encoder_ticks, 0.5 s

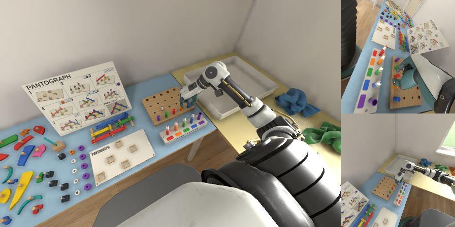R joints 7 53 112 87 -84 -48, 398 -325 161, -1 3 -100, 34 94 2, 11, tips 15 29 124, 15 65 126, 6 43 71, -10 42 64, -22 40 58. Torso joints 361. Base. Head -29 54. Camera 67 -41 702, 50 -28 -82, -48 -88 1
2127,2656,3317,3035,1097,1496,11,15,29,124,15,65,126,6,43,71,-10,42,64,-22,40,58,361,0,0,2048,1720,2657

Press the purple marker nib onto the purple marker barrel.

2253,2342,3223,2655,1026,1623,11,15,29,124,15,65,126,6,43,74,-10,41,65,-21,40,59,361,0,0,2048,1720,2656
